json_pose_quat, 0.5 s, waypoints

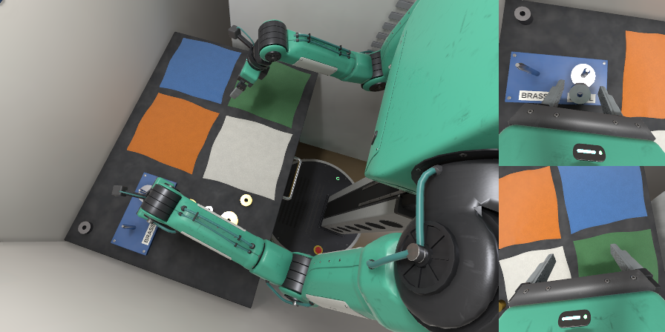R 476 -165 949, 43 1 -90, 1 -100 -1, 110. L 596 277 886, 52 -4 -85, -5 -100 1, 68. Base. Camera 276 290 1606, 10 -28 -96, -94 -35 0
{"right": {"position": [0.476, -0.165, 0.949], "rotation": [0.006, -0.975, -0.003, -0.222], "gripper": 0.110}, "left": {"position": [0.596, 0.277, 0.886], "rotation": [0.011, 0.962, -0.025, 0.271], "gripper": 0.068}, "base": [0.000, 0.000, 0.000]}

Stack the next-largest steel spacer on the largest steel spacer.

{"right": {"position": [0.475, -0.165, 0.949]}, "left": {"position": [0.585, 0.278, 0.858], "rotation": [0.020, 0.954, -0.048, 0.296]}, "base": [0.000, 0.000, -0.001]}
